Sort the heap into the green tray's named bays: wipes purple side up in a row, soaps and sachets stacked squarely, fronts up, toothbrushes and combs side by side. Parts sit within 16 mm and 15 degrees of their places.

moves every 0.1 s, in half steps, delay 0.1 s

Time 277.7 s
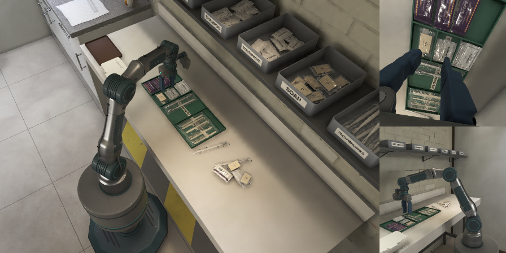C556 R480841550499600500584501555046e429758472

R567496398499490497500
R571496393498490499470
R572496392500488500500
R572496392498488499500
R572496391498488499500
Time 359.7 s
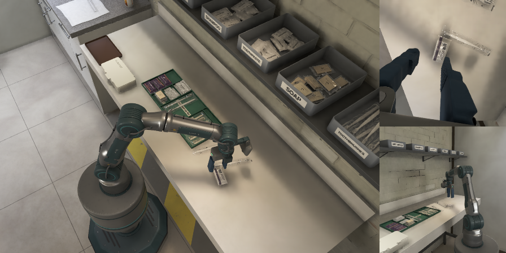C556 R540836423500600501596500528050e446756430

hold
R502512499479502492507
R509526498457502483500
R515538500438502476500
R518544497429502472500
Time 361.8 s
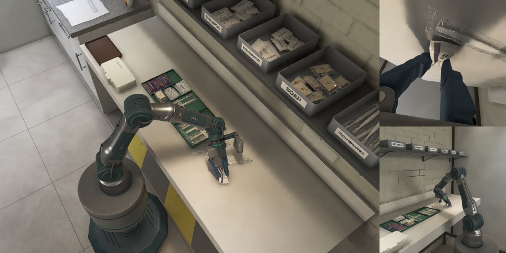C556 R545855422522578441596495529023e450758444

R462418538534502519496
R440448563533498515509
R422480583530494512500
R410496591528492510500
R408498594528492510500
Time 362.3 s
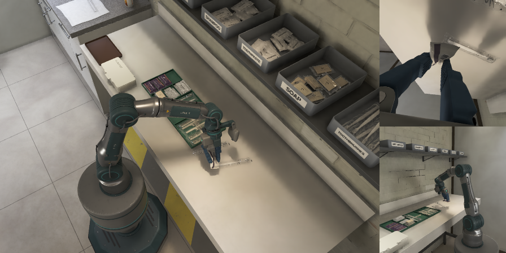C556 R532842436511593464596500529023e437753440

R408498593528492511500
R408500594528492511500
R408500593528492510500
R409500592528492510500
R409498592527490513500
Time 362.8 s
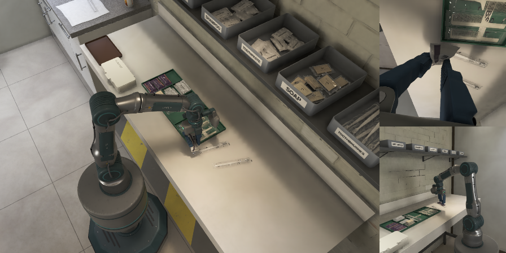C556 R509842460506599488593499536023e421749439

R409500593527490513500
R409500592527492514500
R409500591527492514500
R410498591526492514500
R409500592529490514500
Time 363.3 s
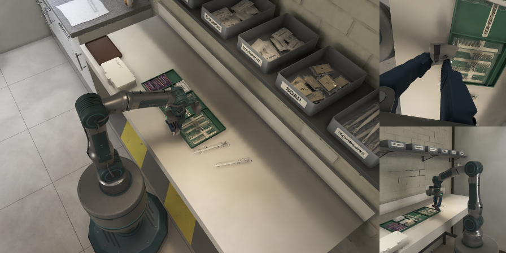C556 R486842484495599510590500544023e409748436

R410500591529490514500
R411500591526492516500
R411498592525492516500
R409500591529492518500
R413506586540492523500
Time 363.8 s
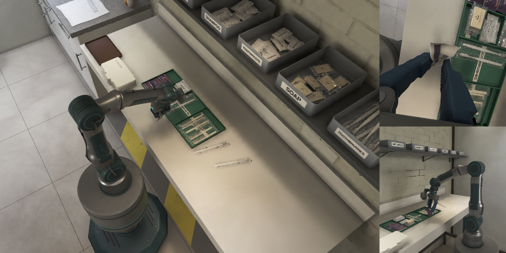C556 R464842508482593531586500550023e405748433

R422514575551492531500
R451522547561494538500
R480526520564498542500
R497528505558500536500
R500528500546500529500
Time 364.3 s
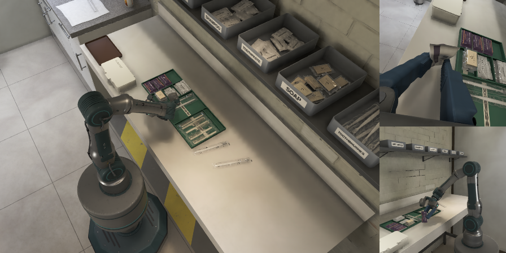C556 R450847521457560567584500554023e412748438

R501534498533500520500
R499538497521500515500
R497526498511500508500
hold
hold
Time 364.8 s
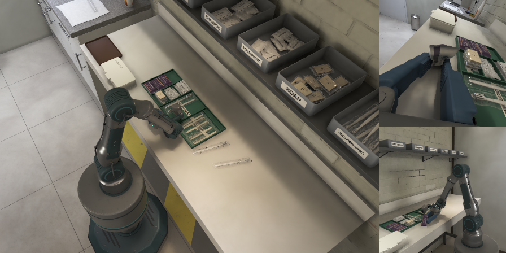C556 R451854521450537578584500554023e433752447

hold
hold
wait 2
R498500499
hold
hold
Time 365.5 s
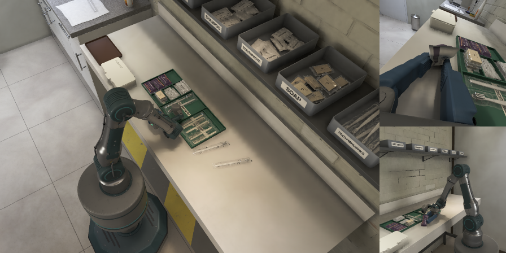C556 R450855521450538578584500554023e433752447

hold
R501498496500500500529
R503498492
R504498491
R504498491
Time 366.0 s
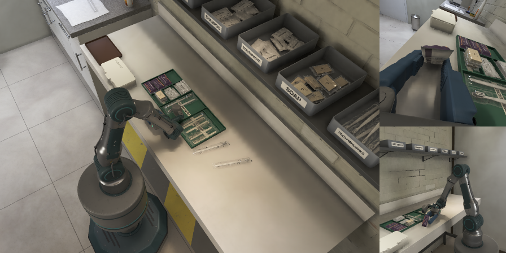C556 R451855520450538578584500554051e434752447

hold
R500494497497500498500
R497472498484500489500
R495448497466500479500
R491442489449500468500
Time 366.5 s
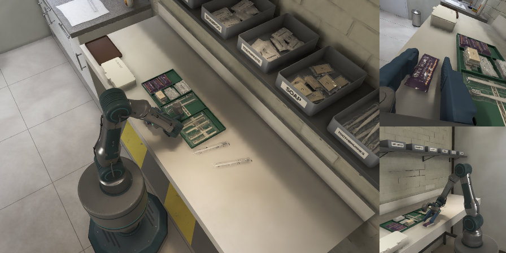C556 R452852519452546575584500554052e429751445

R488454482438500460500
R486470478434500458500
R485480476434502458500
R486488474435502457500
R486488474436500458500
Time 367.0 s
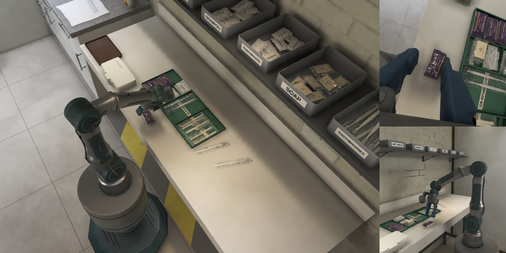C556 R449843514477591535584501554052e402748431

R488488478446500465500
R492492480460502474500
R494496487477502485500
hold
R500498496
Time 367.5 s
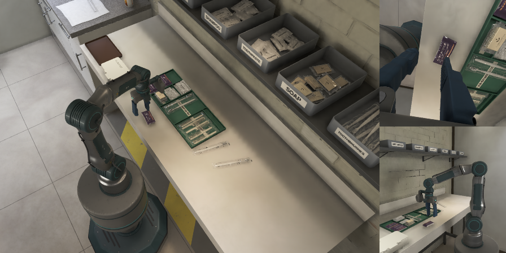C556 R447841510501600500584499554052e403748430

hold
R503502499
R517528511502510497500
R534554522505518492500
R531566522505518491500
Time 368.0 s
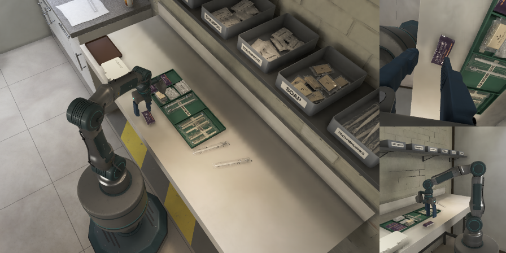C556 R449845512502600501586498550052e404748432

R522564514506512494500
R509560505505506496500
R504552500
R499532497
R499510497501498498472
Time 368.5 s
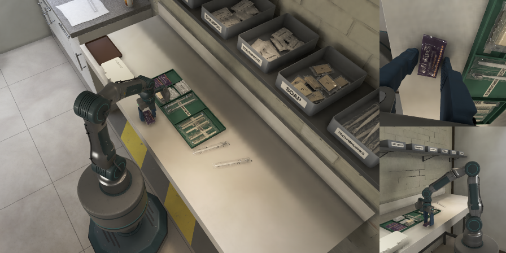C556 R453861515506600503590493543052e409748440

R495498497
R491496496502500496500
R489498495
R490498493502500496500
R494498495
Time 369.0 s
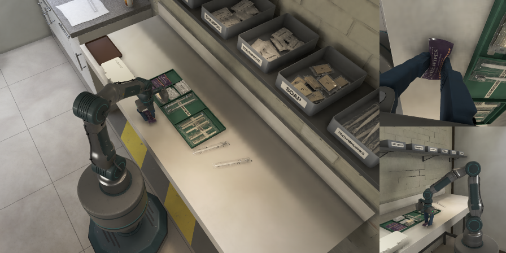C556 R452861514508600504589491544025e408748439

hold
hold
hold
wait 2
R499496497
hold
